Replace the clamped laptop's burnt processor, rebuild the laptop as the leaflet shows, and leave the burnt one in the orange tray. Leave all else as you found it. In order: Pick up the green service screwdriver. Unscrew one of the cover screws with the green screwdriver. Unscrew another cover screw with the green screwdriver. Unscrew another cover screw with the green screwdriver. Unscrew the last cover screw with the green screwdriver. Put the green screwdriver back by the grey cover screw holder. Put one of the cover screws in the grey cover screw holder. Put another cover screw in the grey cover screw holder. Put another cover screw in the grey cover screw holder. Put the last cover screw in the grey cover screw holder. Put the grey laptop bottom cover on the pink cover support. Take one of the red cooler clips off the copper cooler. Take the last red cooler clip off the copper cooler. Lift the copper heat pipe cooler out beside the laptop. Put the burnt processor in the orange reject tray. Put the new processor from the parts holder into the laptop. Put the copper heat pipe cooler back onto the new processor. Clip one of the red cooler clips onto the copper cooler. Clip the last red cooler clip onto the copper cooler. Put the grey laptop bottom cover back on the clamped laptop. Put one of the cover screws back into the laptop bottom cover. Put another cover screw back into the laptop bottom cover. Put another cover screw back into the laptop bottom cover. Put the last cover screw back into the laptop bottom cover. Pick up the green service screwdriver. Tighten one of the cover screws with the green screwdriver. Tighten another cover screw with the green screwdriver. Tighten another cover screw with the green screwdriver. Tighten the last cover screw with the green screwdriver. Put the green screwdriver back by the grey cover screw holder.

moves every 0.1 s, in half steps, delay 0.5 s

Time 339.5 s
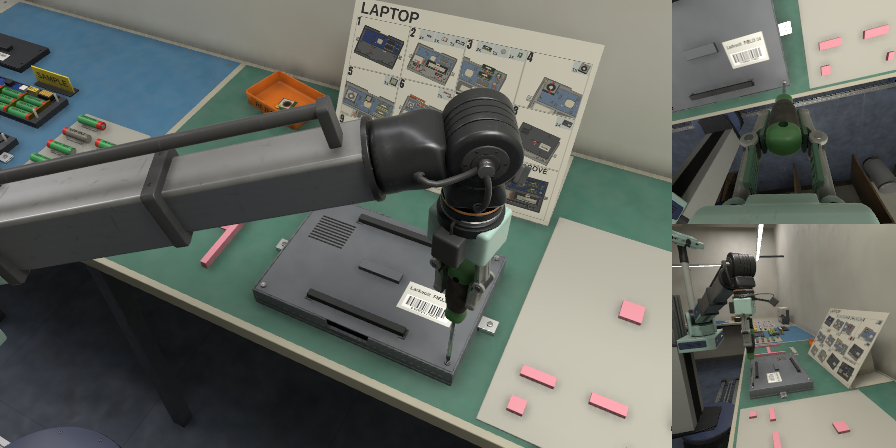C548 R529654362500600500582500443031e505603364

R495500496500332500500
R497500497500332500500
R498498495500332500500
R500498496500332500500
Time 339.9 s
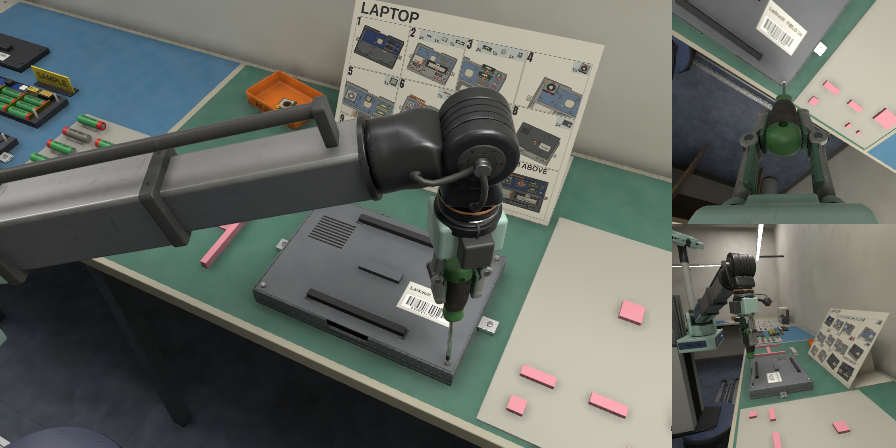C548 R528654362500600500597500526031e504603364

R500498494500332500500
R502500494500332500500
R502500494500334500500
R504500495498334499500
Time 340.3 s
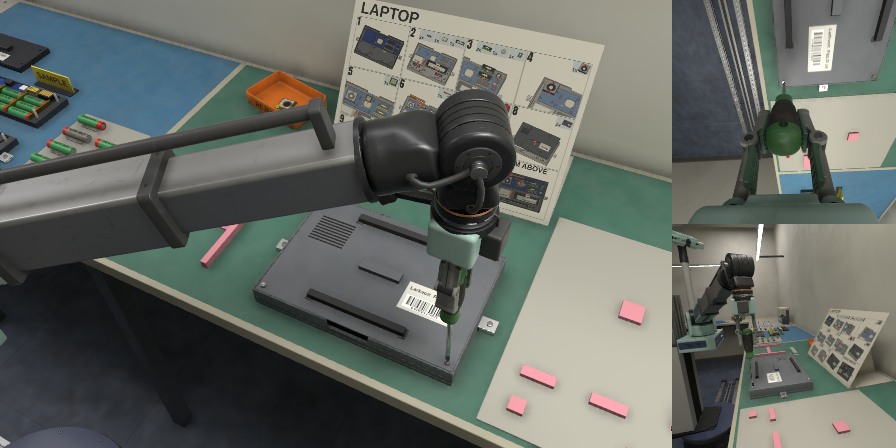C548 R527654362500600500551500586031e503603363

R503500497498332499500
R505500498498332499500
R504500500500332500500
R504500500500332500500
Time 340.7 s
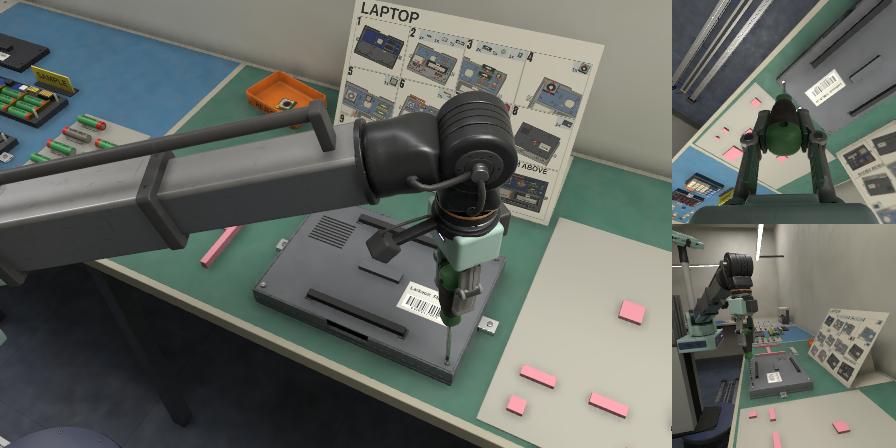C548 R527654361500600500454500589031e503602362

R504500502500332500500
R504500502500340500500
R504506502500382500500
R504512502500430500500
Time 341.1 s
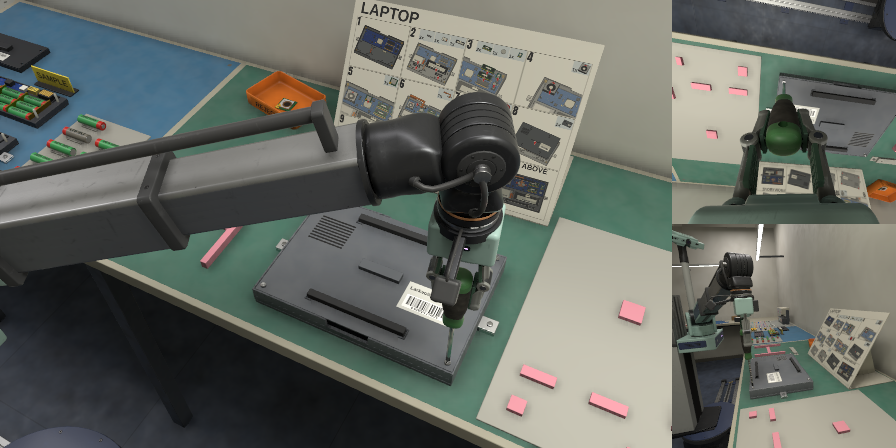C548 R528654361500600500405500531031e504603362

R502512501
hold
hold
hold
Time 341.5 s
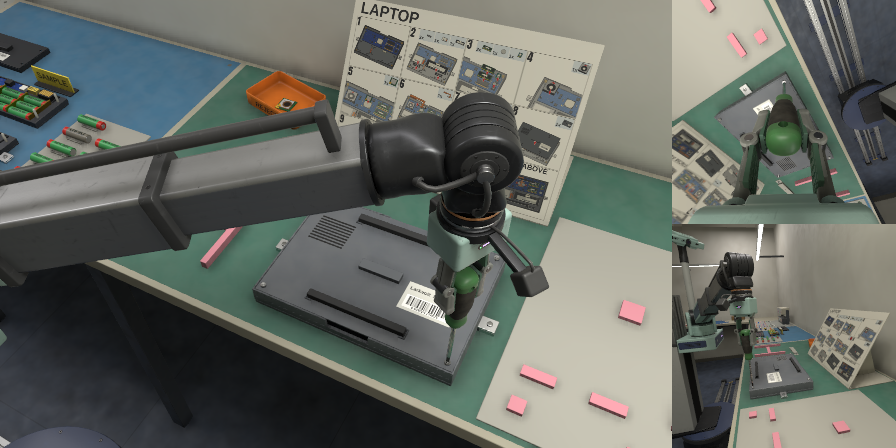C548 R529654361500600500422500438031e504603362

hold
R498504499500536500500
R498504499500574500500
R496504498500604500500
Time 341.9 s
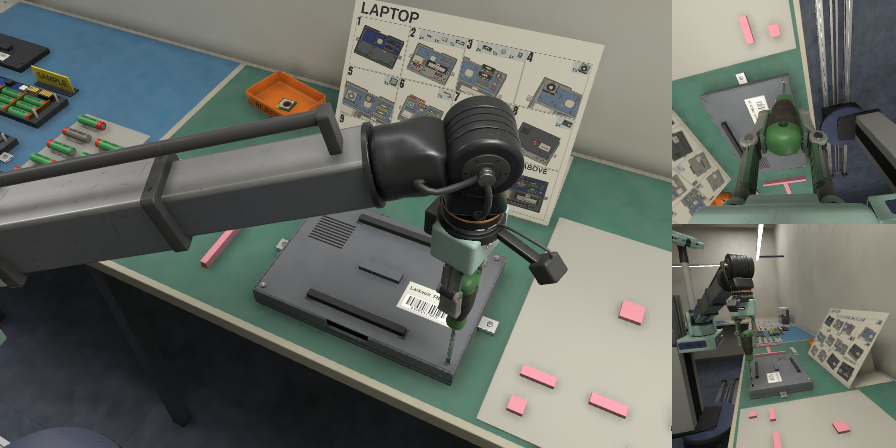C548 R529655361500600500436500423031e505604362

R496504498500618500500
R496504498500622500500
R496504498500624500500
R496504500500626500500
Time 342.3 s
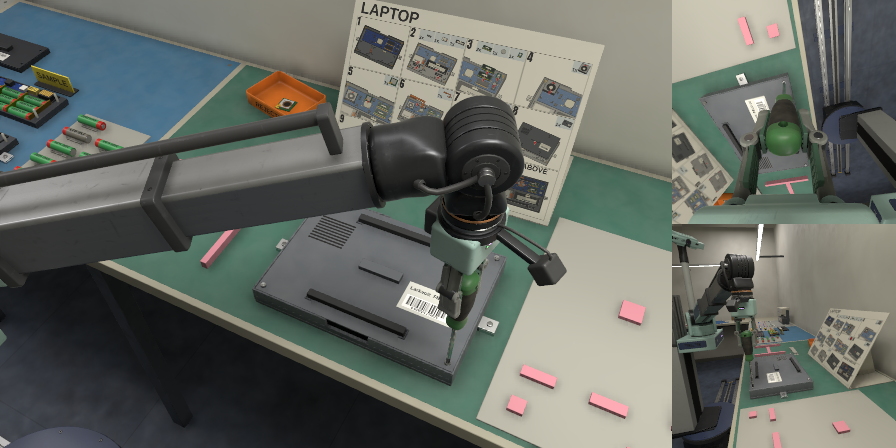C548 R529655361500600500431500428031e505604362

R496504500500626500500
R497504501500626500500
R497504503502624501500
R497504503502624501500
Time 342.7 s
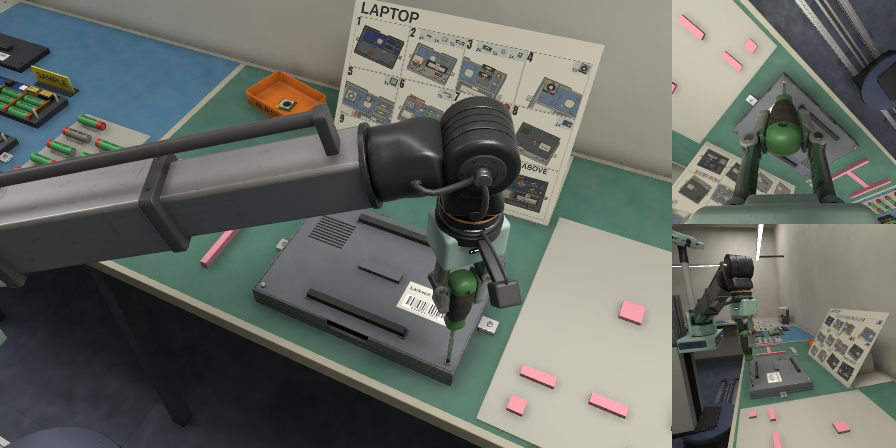C548 R528655361500600500402500479031e504604362

R497504503502624501500
R498504504500626500500
R498504504502626501500
R498504504502626501500
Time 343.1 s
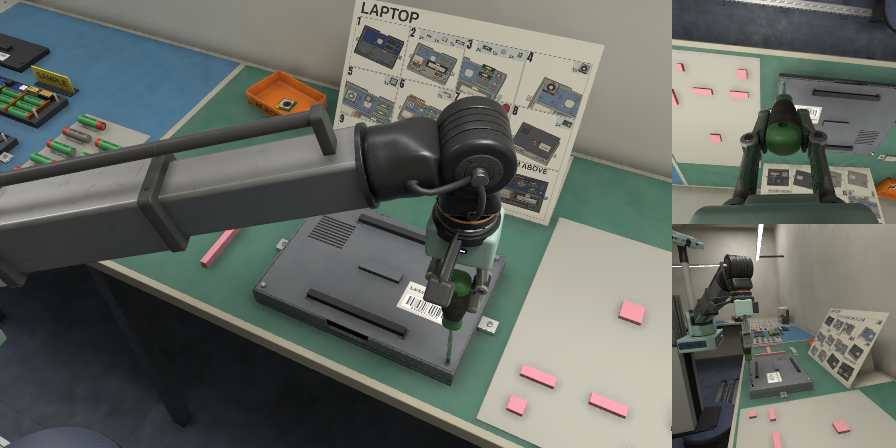C548 R528655361501600500407501536031e503604362

R500504504502624501500
R500504504500624500500
R501504507500624500500
R502504505500626500500
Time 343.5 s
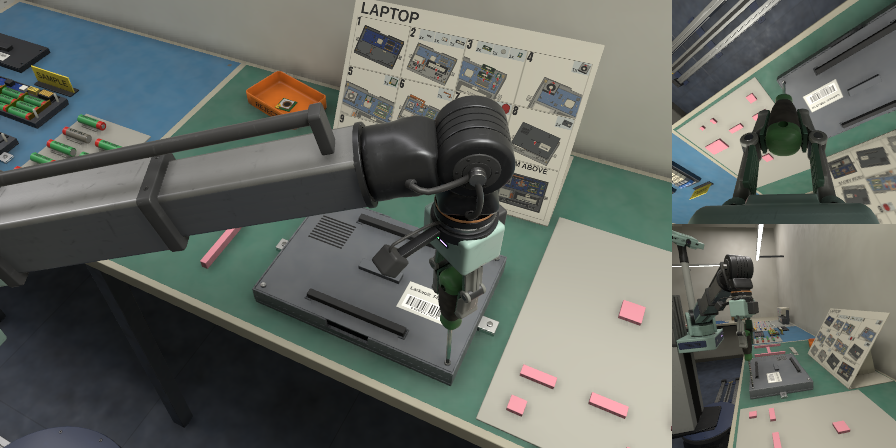C548 R527655361501600500455501589031e503604362

R502504505502626501500
R503504503502626501500
R503504503502626501500
R503504503500624500500
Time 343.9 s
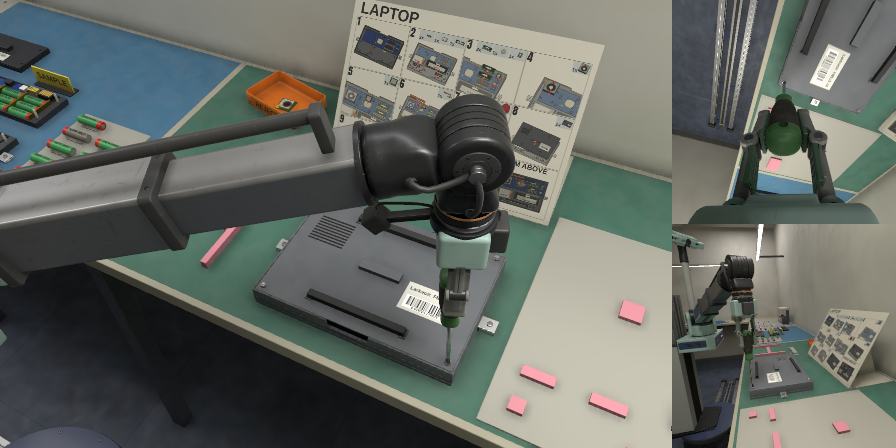C548 R527655362500600500519500598031e503604363

R504504502500624500500
R504504502500624500500
R504504500503626499500
R504504500501626498500
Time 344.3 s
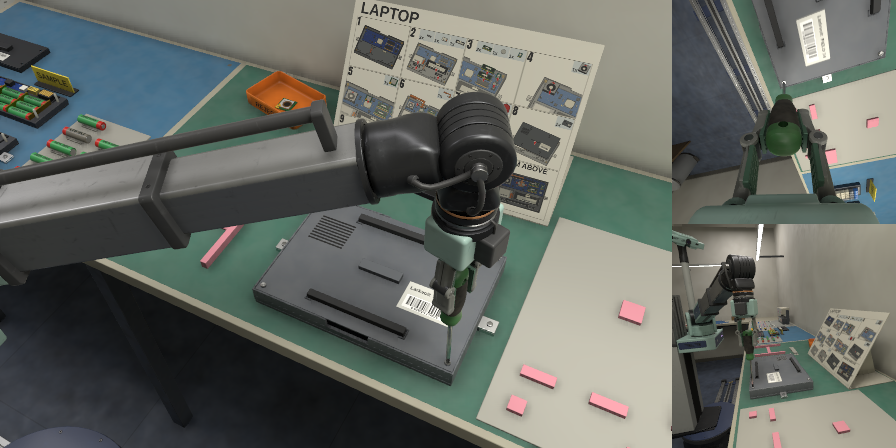C548 R528655362500600500575500566031e503604364

R504504500501626498500
R504504500500626500500
R503504499500618500500
R503504499500588500500
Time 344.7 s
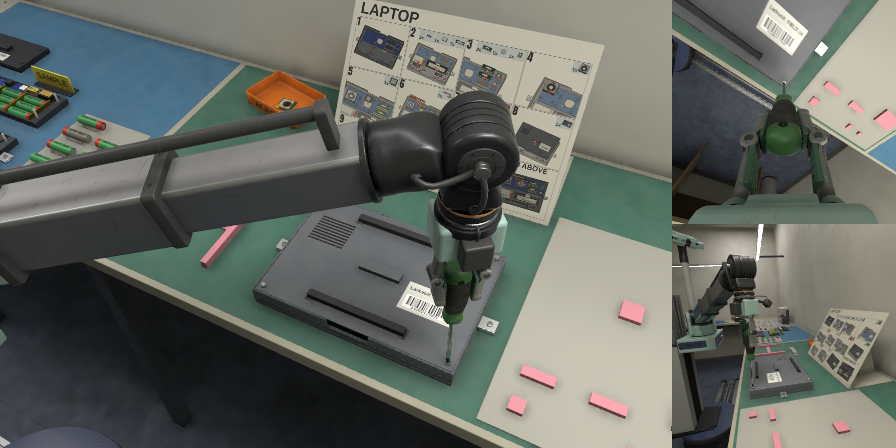C548 R528655362500600499600500507031e504604364

hold
hold
hold
R500504500500506500500
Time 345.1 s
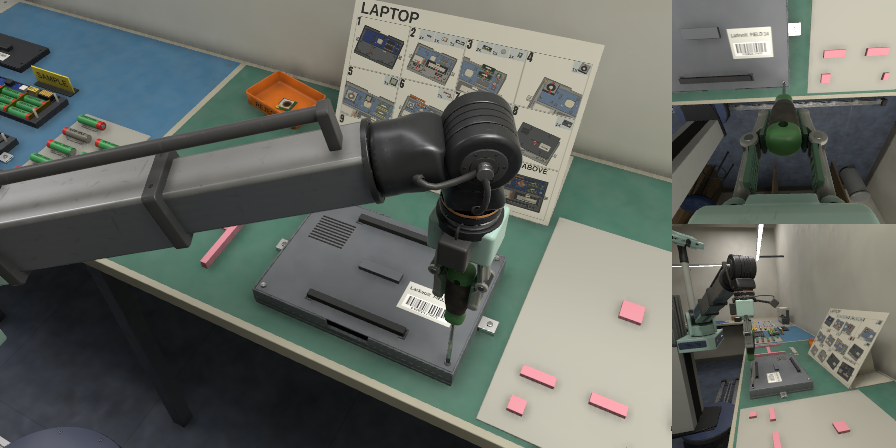C548 R529655362500600500583500444031e504604364

hold
hold
hold
R500496500
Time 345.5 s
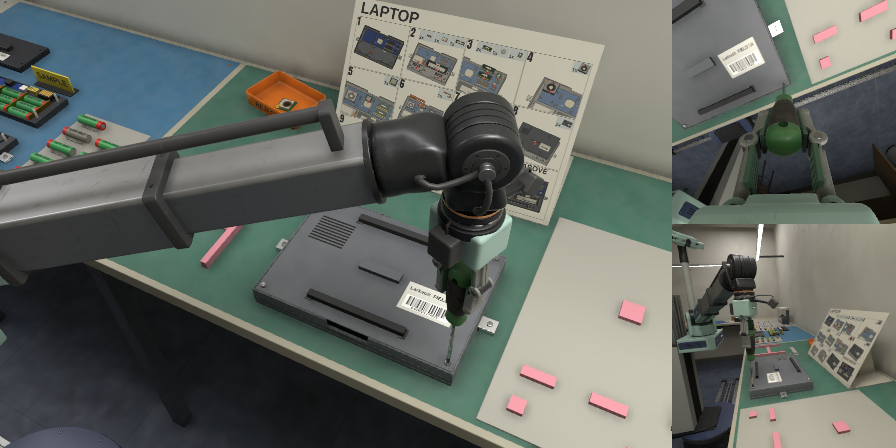C548 R529655362500600499564500423031e505604364

R500490500500494500500
R499490502502452501500
R497490501501402498500
R497496503500364500500
R495498502500344500500
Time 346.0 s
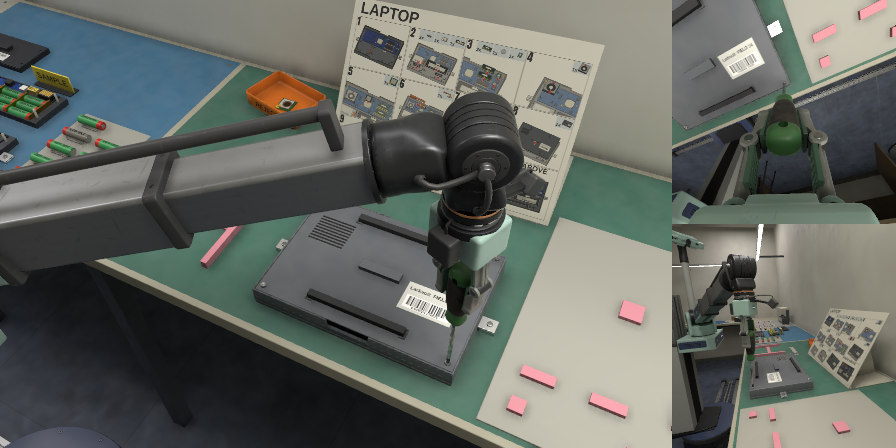C548 R529655362500600499563500422031e505604364

R495498502500336500500
R494500500500334500500
R494500498500332500500
R494500498500332500500
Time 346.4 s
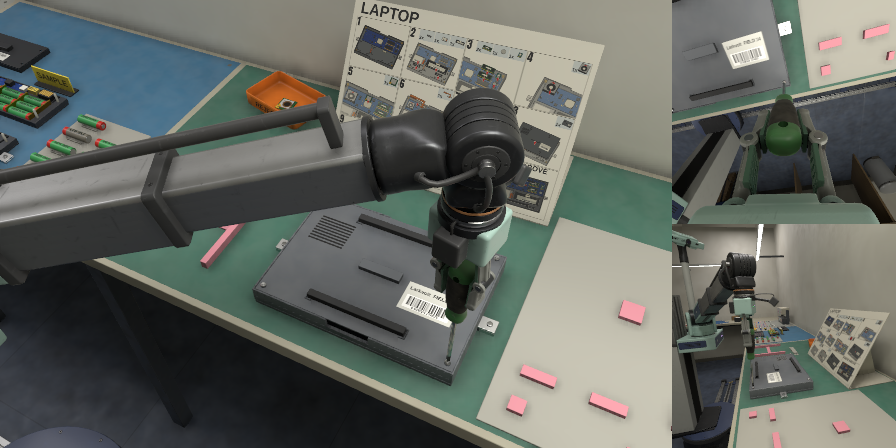C548 R529654362500600500582500443031e505603364

R495500496500332500500
R497500497500332500500
R498498495500332500500
R500498496500332500500
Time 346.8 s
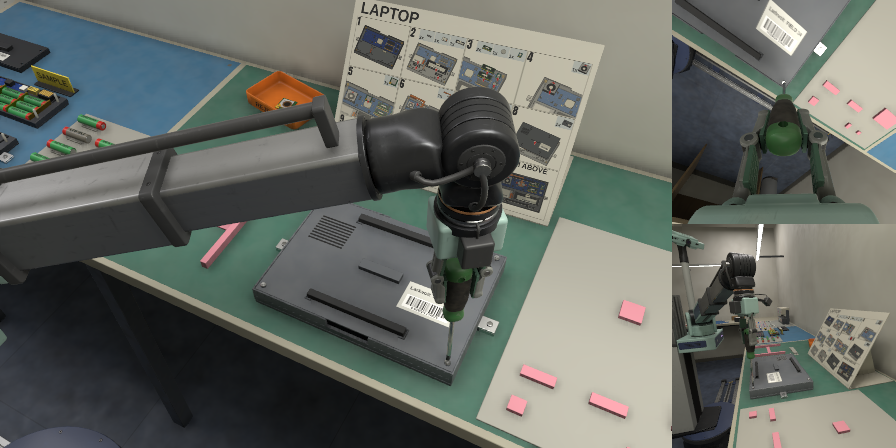C548 R528654362500600500597500525031e504602364

R500498494500334500500
R500500494500334500500
R502500494498332499500
R504500495498332499500
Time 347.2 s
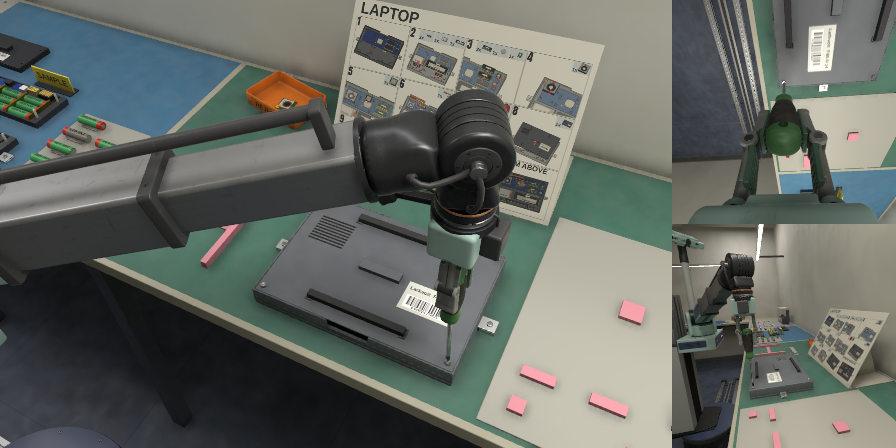C548 R527654362500600500540500591031e503603363

R503500497498332499500
R505500498500332500500
R504500500500332500500
R506500500500332500500
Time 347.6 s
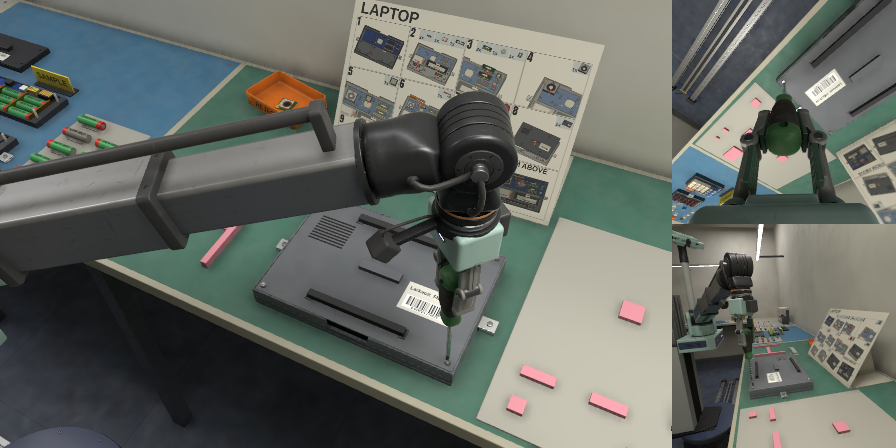C548 R527654361500600501454500589031e503602362

R506500502500332500500
R506500502500340500500
R504506502500382500500
R502512501500430500500
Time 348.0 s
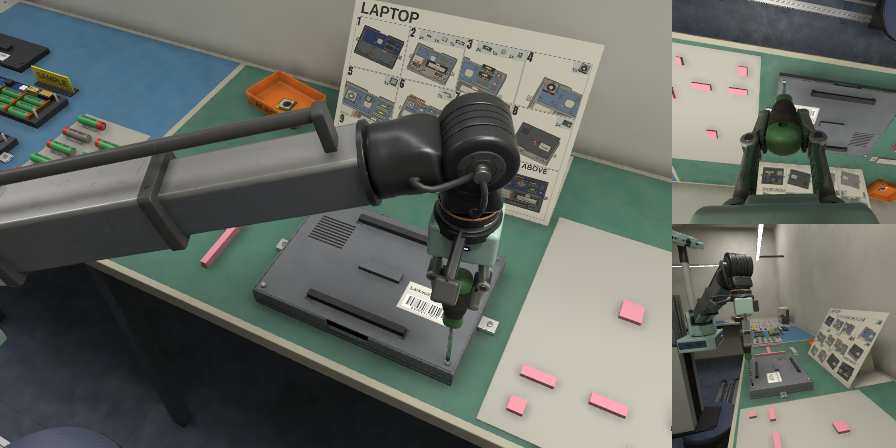C548 R528654361500600500405500531031e503603362

R500512500
hold
hold
hold
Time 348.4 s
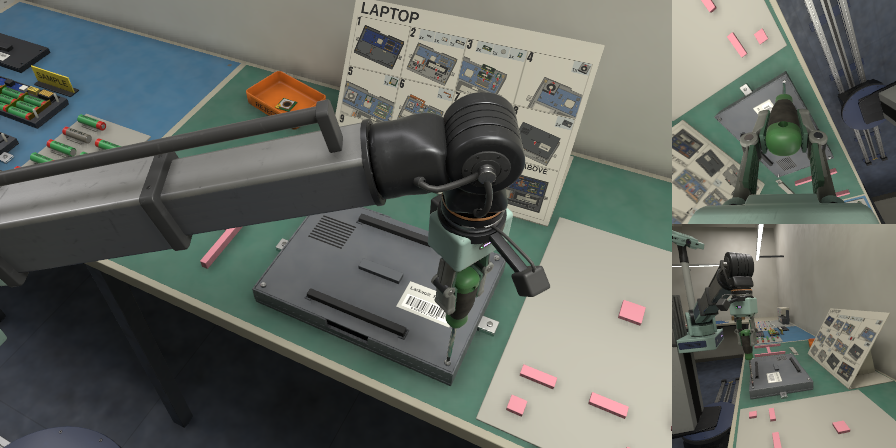C548 R529654361500600500422500438031e505603362

hold
R500504500500536500500
R498504499500574500500
R496504498500604500500
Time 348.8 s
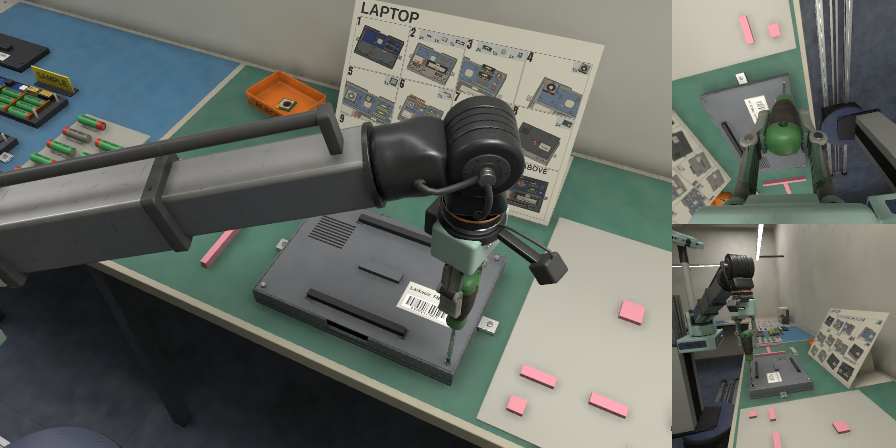C548 R529655361500600500436500423031e505604362

R496504498500618500500
R496504498500622500500
R496504498500622500500
R498504499500602500500
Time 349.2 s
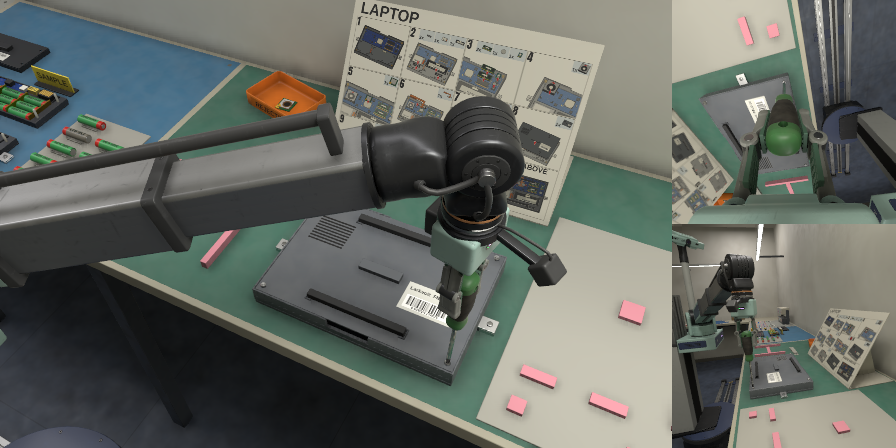C548 R529655361500600500431500428031e505604362

R500500500500500500500
hold
hold
hold
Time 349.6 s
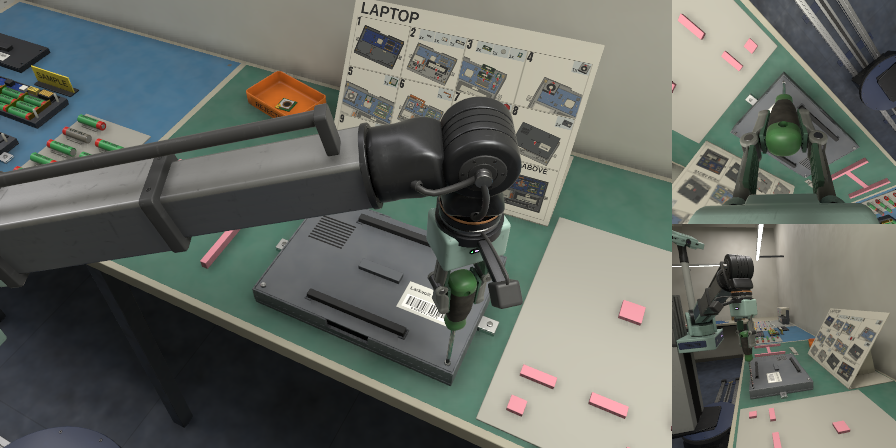C548 R528655361500600500402500478031e504604362

hold
hold
R501496498500494500500
R501492498500492500500
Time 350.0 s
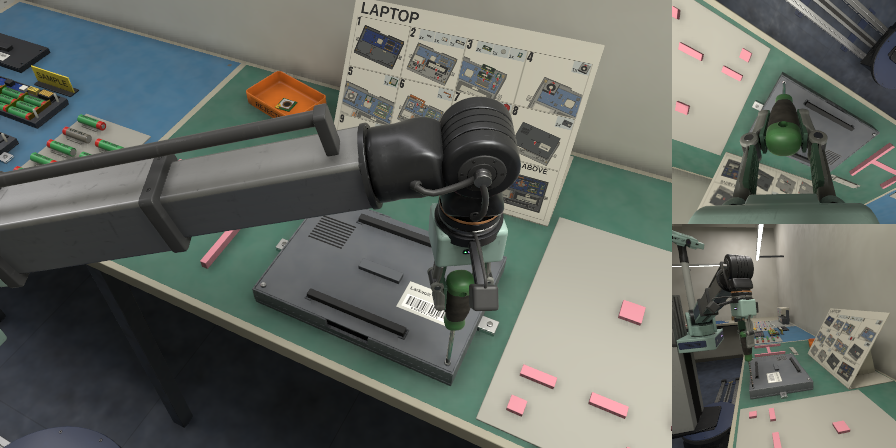C548 R528655361500600500400500493031e504604362

R501484498500492500500
R503478503500492500500
R511468520500480500500
R522460540500464500500
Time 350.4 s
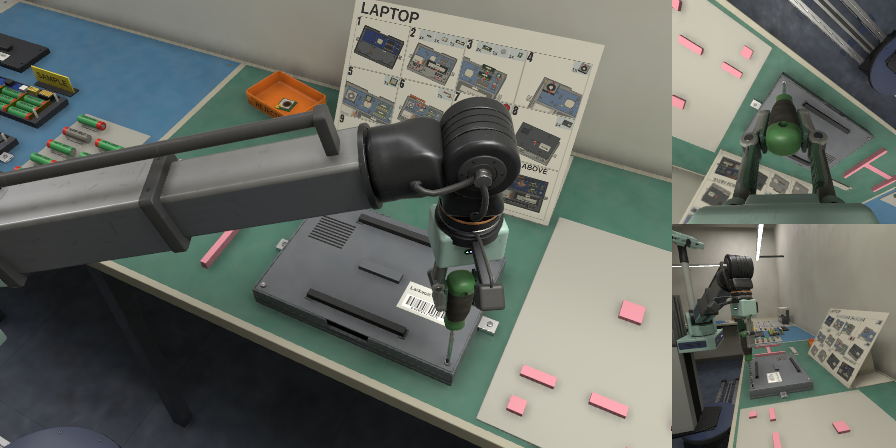C548 R528655361500600500401500487031e504604362

R537458567501452498500
R547480585501448498500
R559500603500446500500
R561500612500446500500
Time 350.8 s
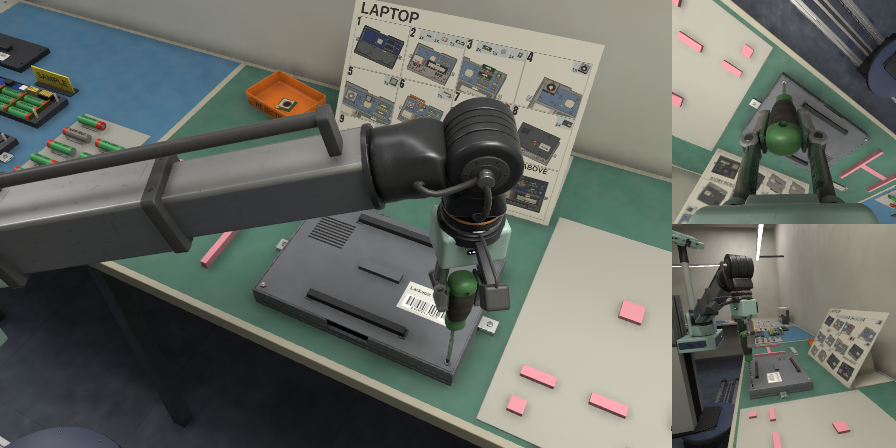C548 R529655360500600500401500484031e504603362

R565500620500446500500
R566500621500446500500
R564500618500446500500
R560502610500446500500
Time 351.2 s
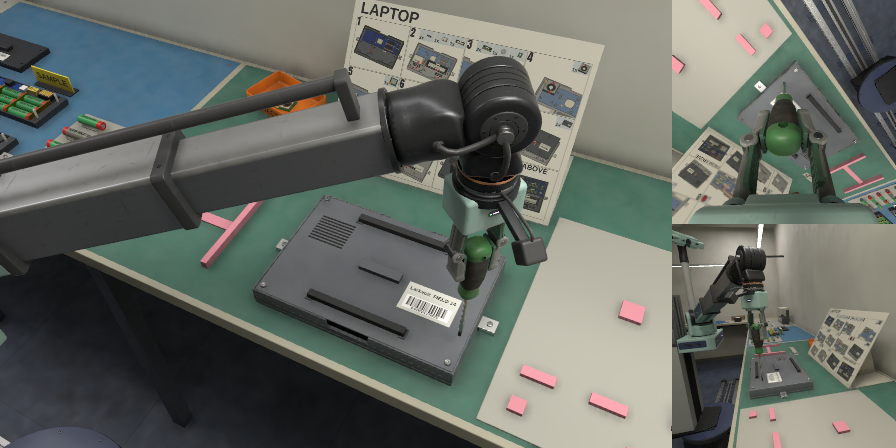C548 R533650368500600500407500464031e509599369

R553510596503446499500
R543518579503448499500
R528516553501462498500
R516510528500478500500
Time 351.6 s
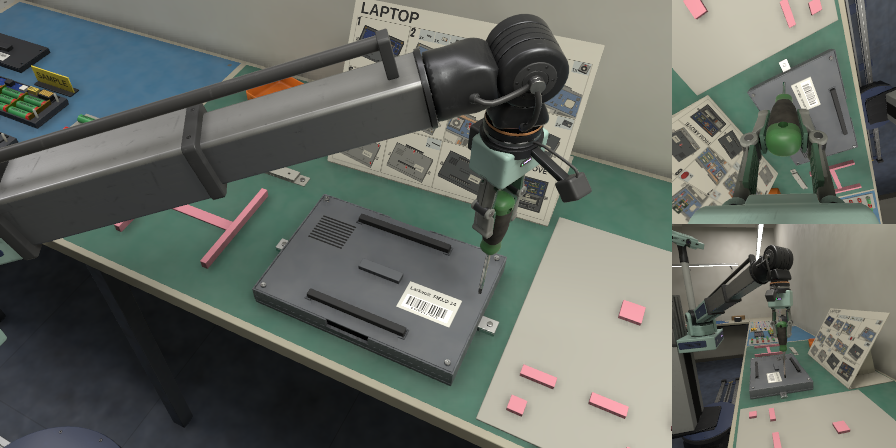C548 R543650386500600500421500438031e519599385

hold
R501500503
hold
hold
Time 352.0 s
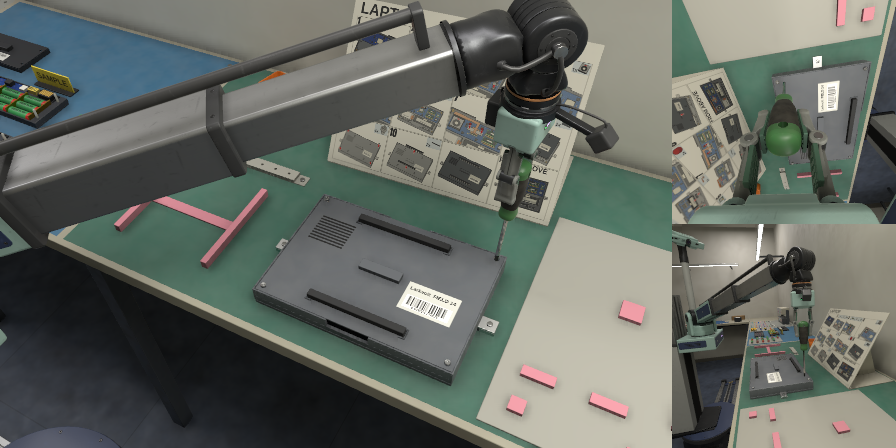C548 R552651403500600500445500416031e528599399

hold
R499508502
R497516503500508500500
R497516501500550500500
R498510499500598500500
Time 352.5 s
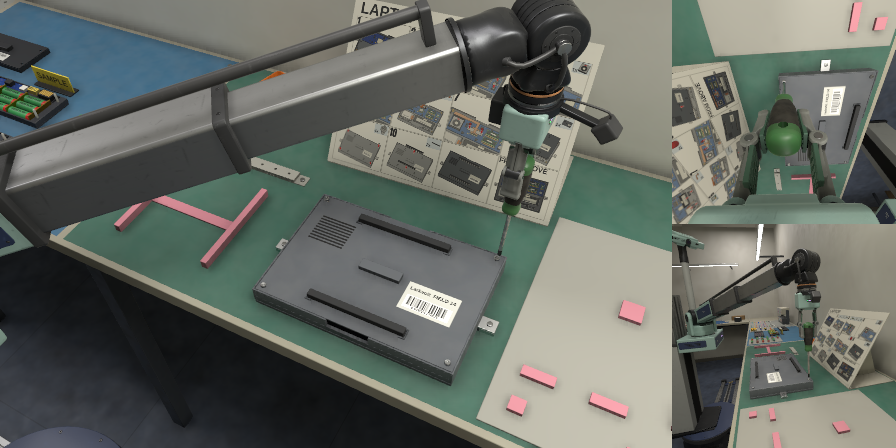C548 R554652406500600500451500413031e530601402

R499504497500638500500
R499504497500656500500
R496502498500664500500
R496502498500666500500
R497502501500668500500
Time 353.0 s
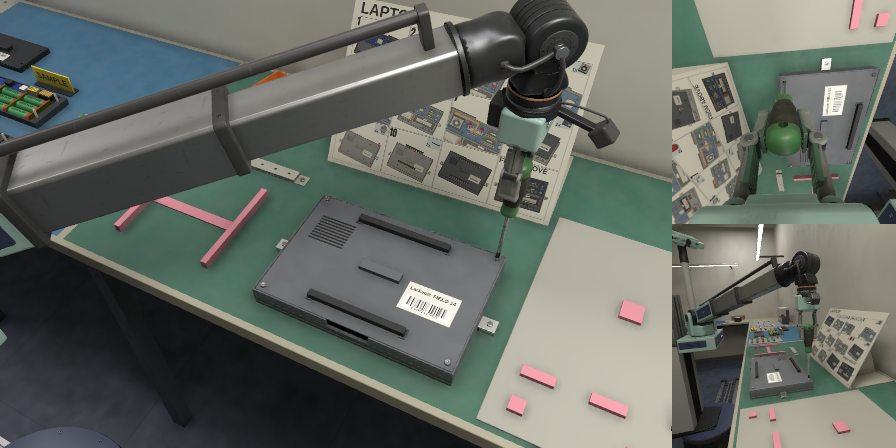C548 R553654406500600500449500414031e529602402

R497502501500668500500
R497502501500668500500
R497502501500668500500
R499502502500668500500
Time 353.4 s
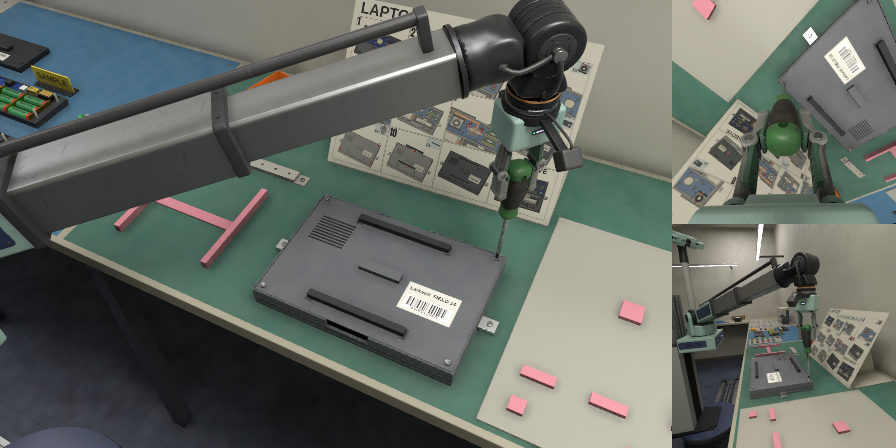C548 R553654406500600500403500477031e529602402

R499500502500668500500
R501500503500668500500
R501500503500668500500
R501500503500668500500
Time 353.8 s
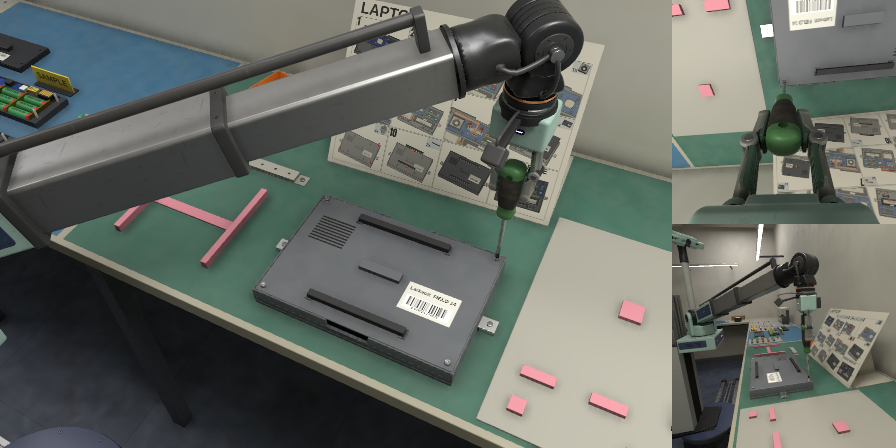C548 R552654406500600500421500562031e528603402

R501500503500668500500
R501500503500668500500
R501500503500668500500
R502500501500668500500
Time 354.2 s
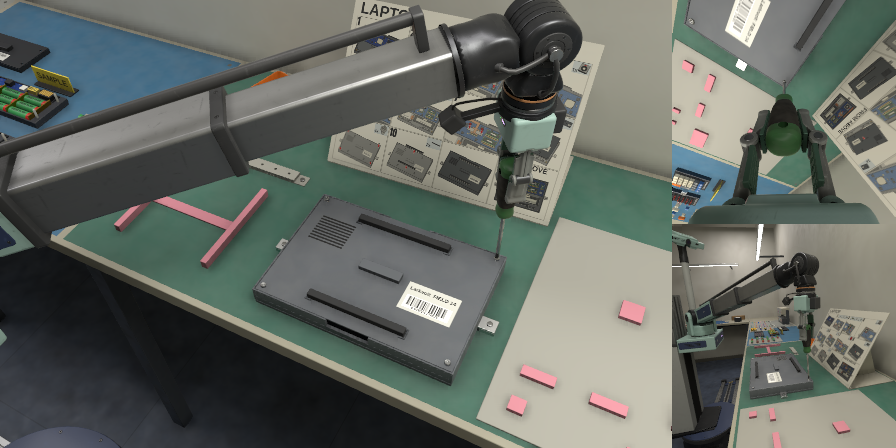C548 R552654406500600500499500600031e528603402

R502500501500666500500
R503500499500666500500
R503500499500658500500
R503494499500618500500
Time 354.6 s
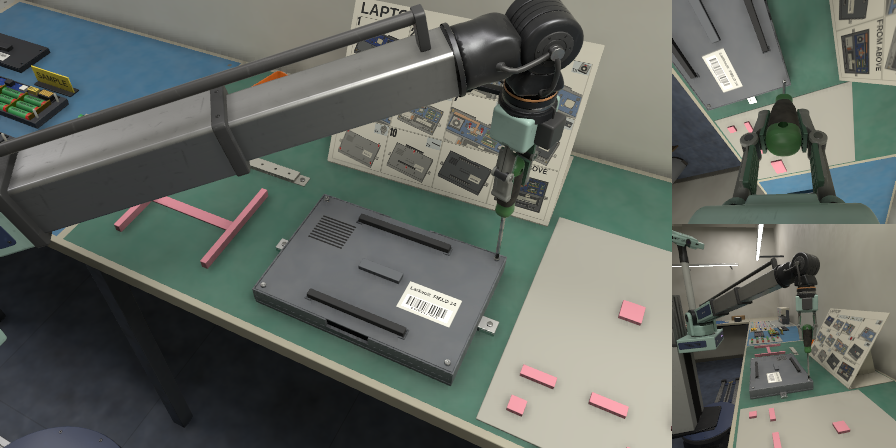C548 R552655406500600500570500572031e528603403

R500488500500562500500
R500488500500482500500
R497490501500414500500
R497496501500366500500
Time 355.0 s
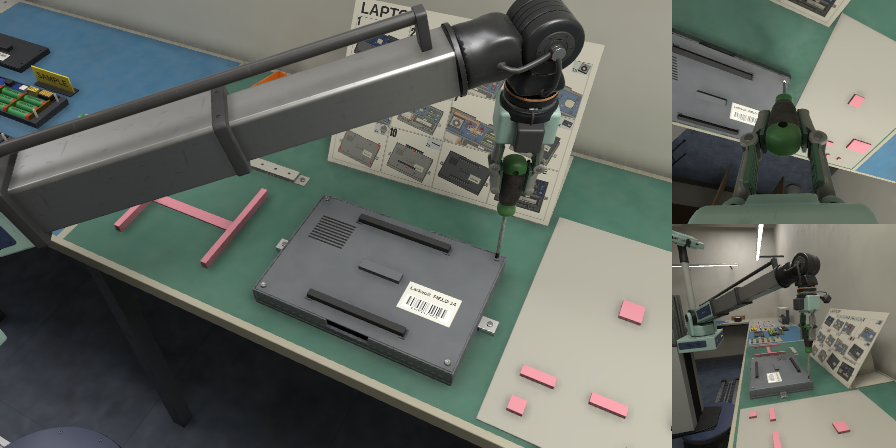C548 R553655407500600500598500480031e529603403

R497498501500344500500
R496498498500338500500
R498500499500334500500
R499500497500334500500
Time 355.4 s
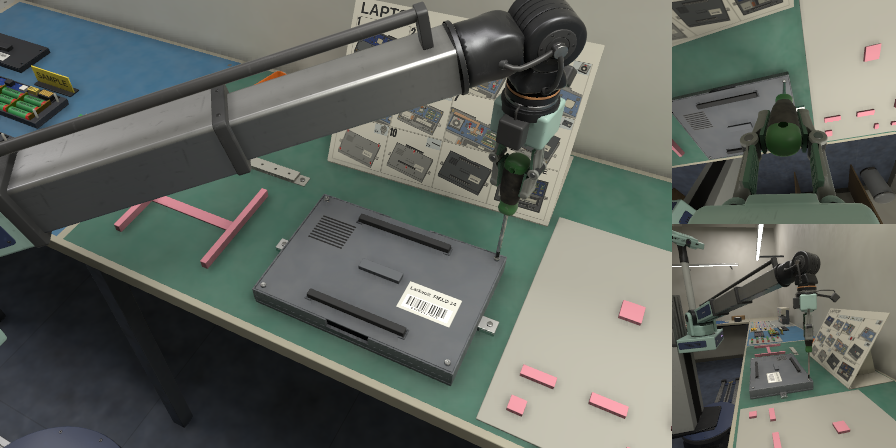C548 R553653406500600500579500439031e529602403

R499500497500334500500
R499500497500334500500
R499500497500332500500
R499500497500332500500
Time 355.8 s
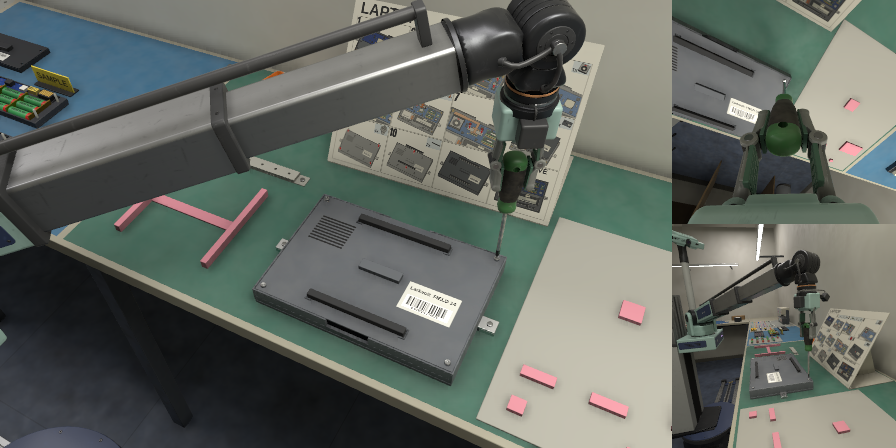C548 R553653407500600500600500499031e529601403

R499498497500332500500
R501498498500332500500
R501498498500332500500
R503500499500332500500
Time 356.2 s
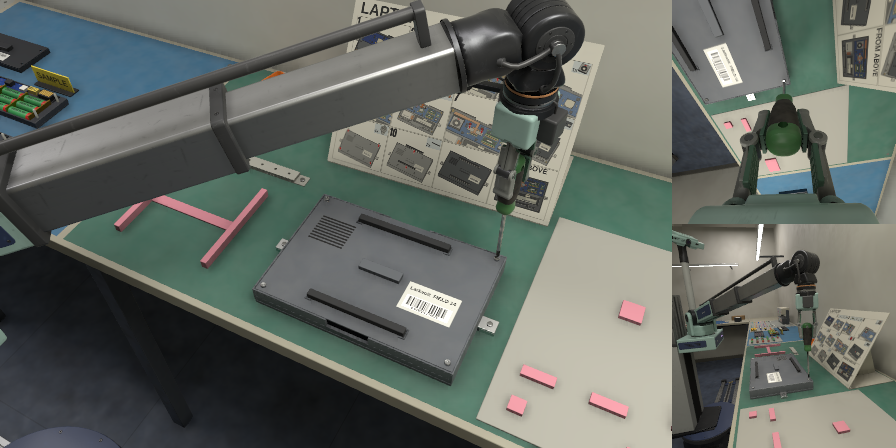C548 R552653406500600500565500576031e528601403

R503500499500332500500
R503500499500332500500
R503500499500332500500
R503500499500332500500
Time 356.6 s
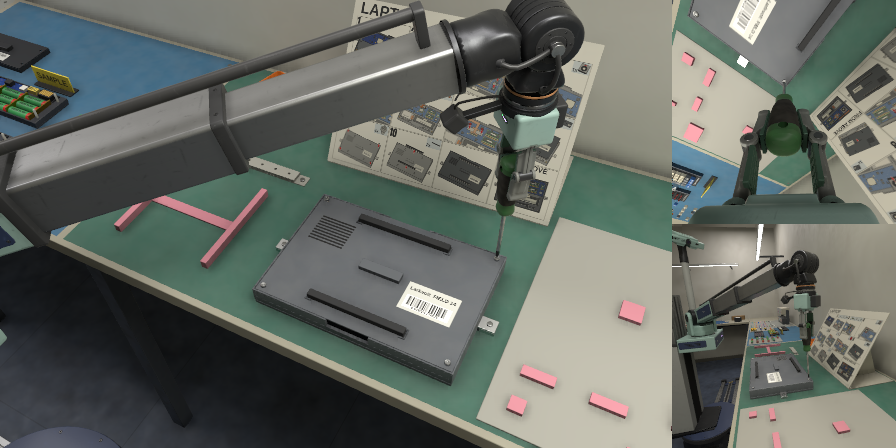C548 R552653406500600500470500595031e528601402

R504500502500332500500
R503500503500332500500
R501500503500340500500
R501506503500382500500
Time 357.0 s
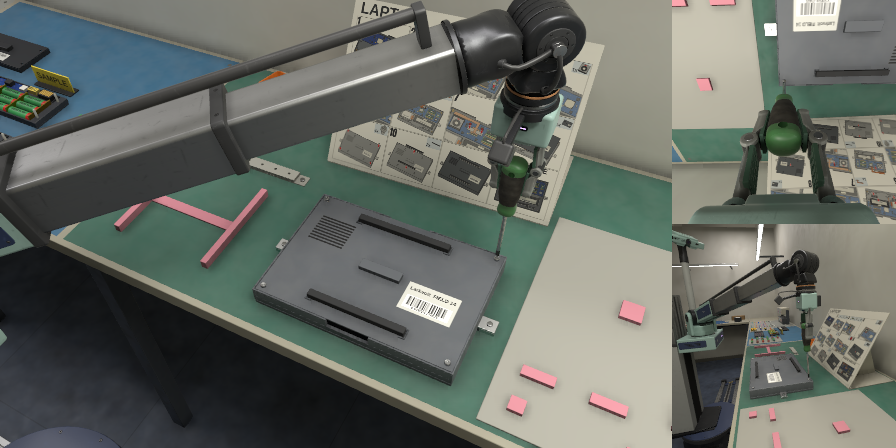C548 R553653406500600500407500536031e528601402

R500510500500438500500
R500510500500520500500
R499506497500588500500
R499502497500634500500
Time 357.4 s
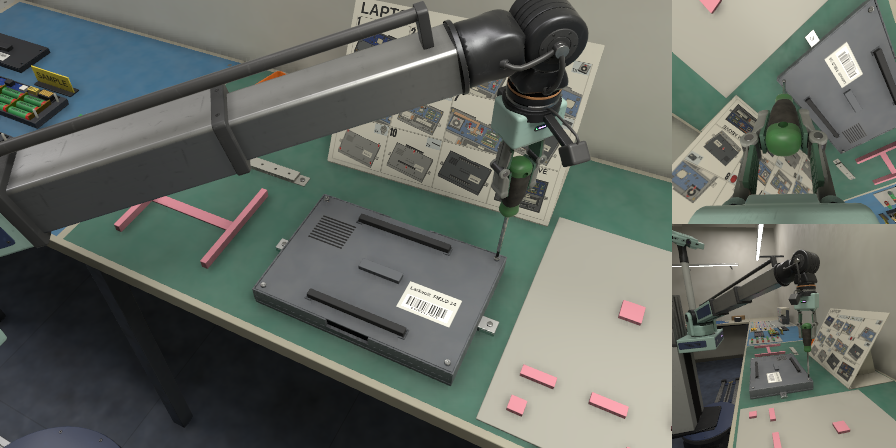C548 R553653406500600500414500450031e529601402

R497502497500654500500
R498502499500662500500
R496502498500666500500
R497500501500668500500
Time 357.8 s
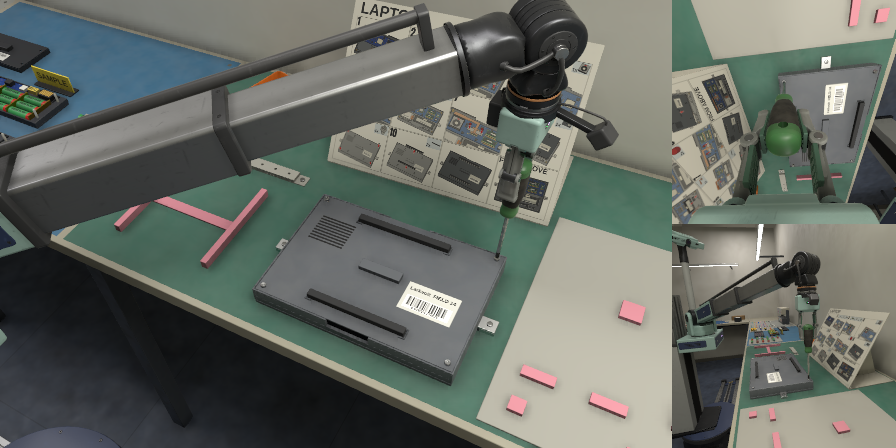C548 R553654406500600500444500417031e529602402

R497500501500668500500
R497500501500668500500
R497500501500668500500
R499500502500668500500
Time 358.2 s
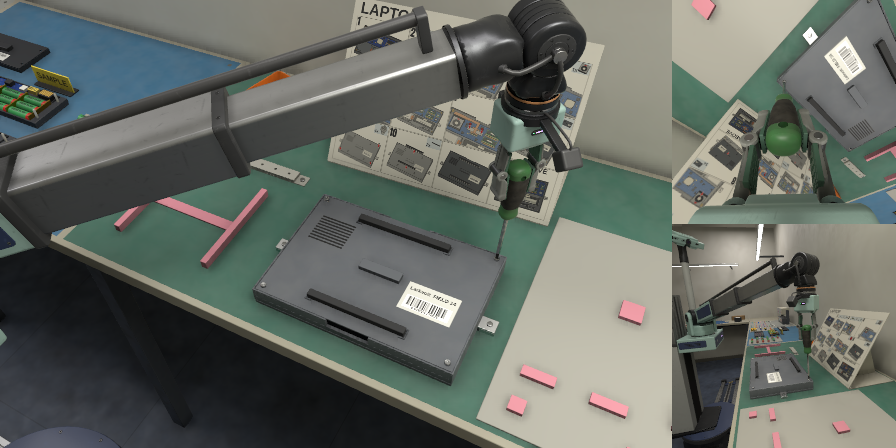C548 R553655406500600500403500477031e529603402

R499500502500668500500
R499500502500668500500
R499502502500666500500
R501502503500666500500
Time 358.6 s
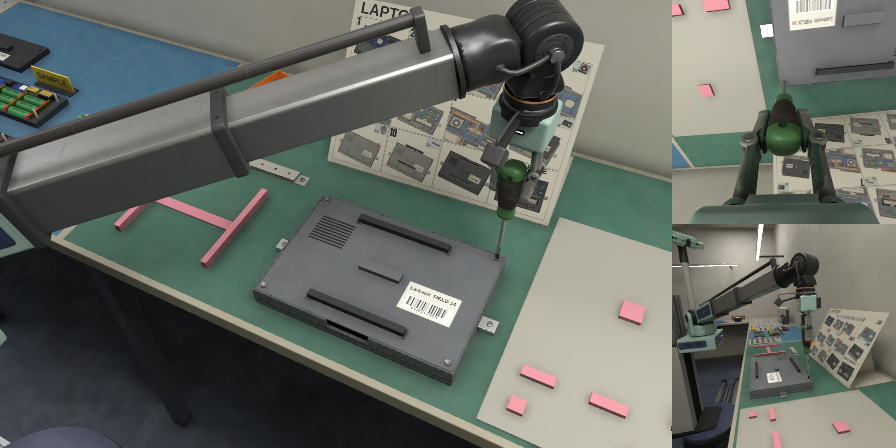C548 R553655406500600500421500562031e528603402

R501502503500668500500
R501502503500668500500
R501502503500668500500
R502502501500668500500
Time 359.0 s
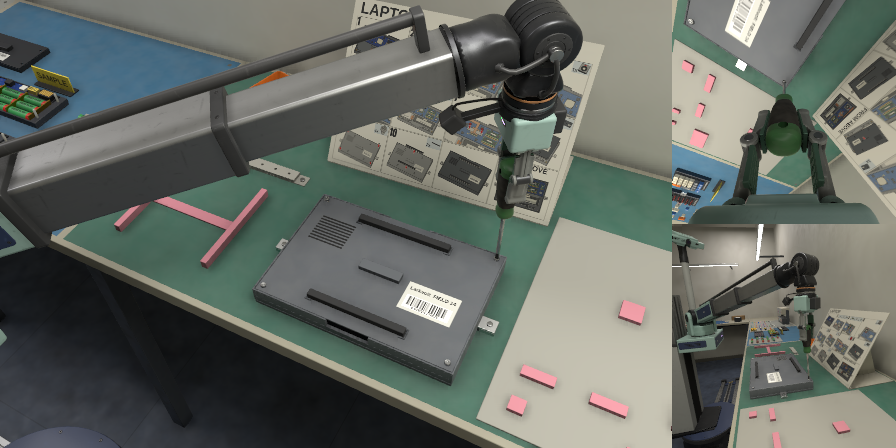C548 R552655406500600500499500600031e528603402

R504502502500668500500
R504502500500668500500
R504502500500660500500
R503502499500618500500
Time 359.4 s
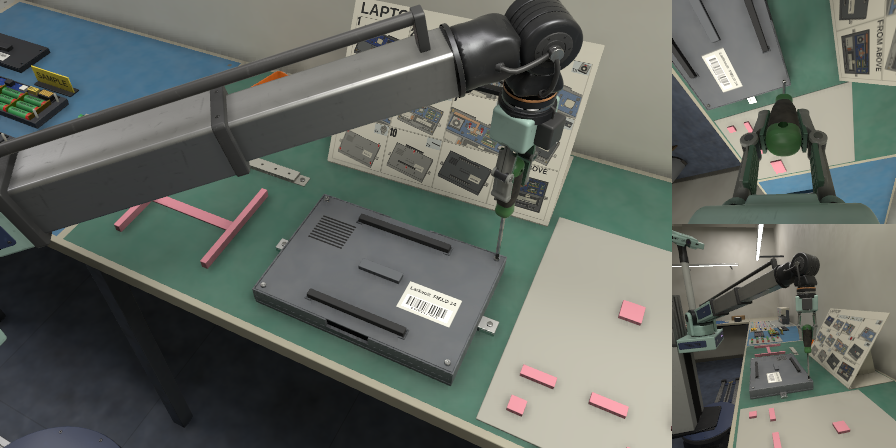C548 R552655406500600500570500572031e528603403

R500502500500570500500
R500502500
hold
hold
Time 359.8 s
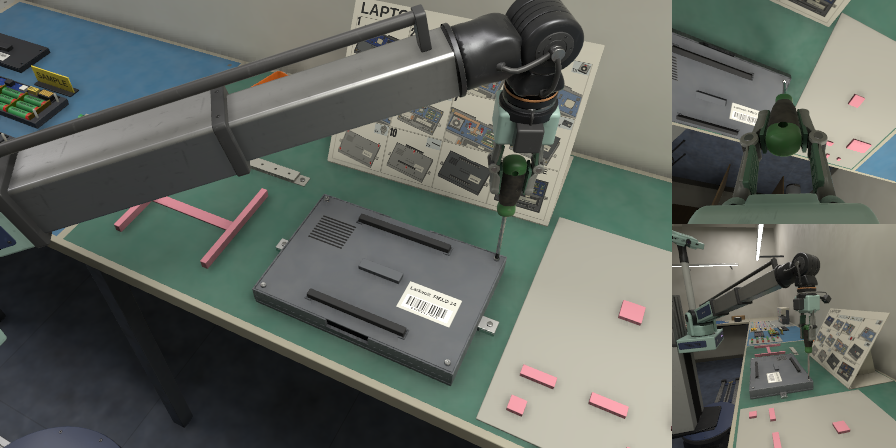C548 R553655407500600500598500480031e529603403

hold
R500496500
R500492500500490500500
R500490500500450500500
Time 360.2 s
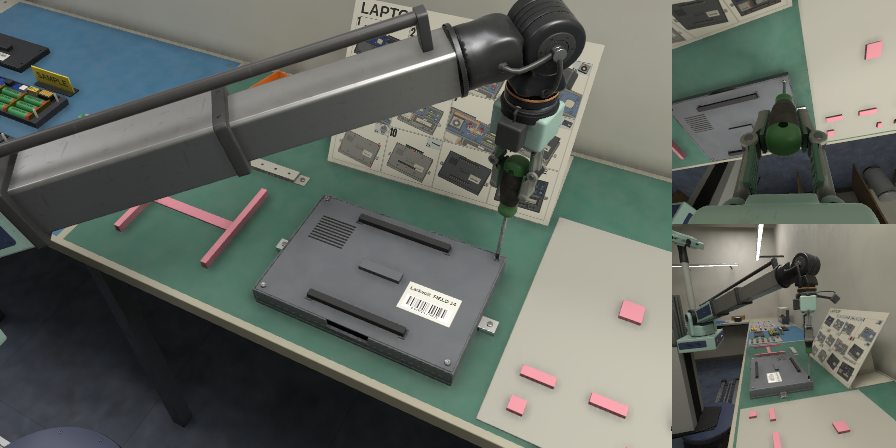C548 R553655407500600500575500434031e529603403

R497492501500402500500
R497496501500364500500
R497498501500344500500
R496498498500336500500
